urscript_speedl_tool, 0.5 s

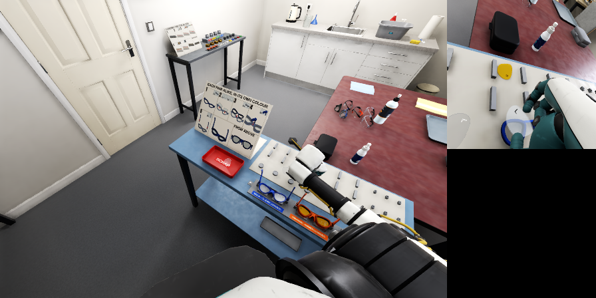R 379 651 454, -6 100 6, 90 3 44, 20, tips 17 22 107, 17 70 108, 6 44 64, -10 41 57, -22 42 52. Base. Head -23 47. Camera 714, 0 73 68, 100 0 0

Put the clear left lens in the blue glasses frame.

speedl(in_tool([0.158, -0.132, -0.011, 0.04, 0.05, -0.46]), a=5)
rq_move(242)
set_thumb([0.000, 0.000, 0.000])
set_index([0.000, 0.000, 0.000])
set_middle([0.000, 0.000, 0.000])
set_ring([0.000, 0.000, 0.000])
set_little([0.000, 0.000, 0.000])
set_base([0.000, 0.000, 0.000])
set_head([0.00, 0.00])
